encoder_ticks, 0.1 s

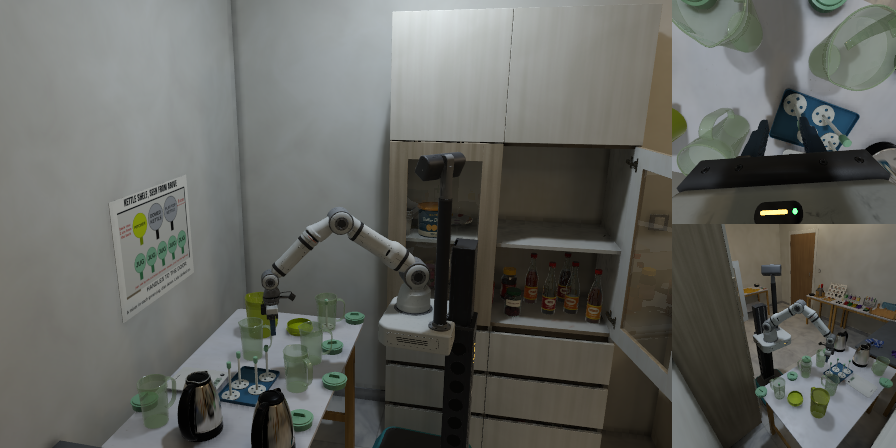R joints -28 47 88 1 46 0, 593 286 206, -2 0 -100, -46 89 1, 44. Torso joints 600. Base. Camera -351 2201 1255, 31 -91 -27, -95 -33 -1
1731,2585,3046,2060,2571,2045,44,600,0,0,2048

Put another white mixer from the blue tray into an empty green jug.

1698,2622,2992,2048,2578,2046,44,600,0,0,2048
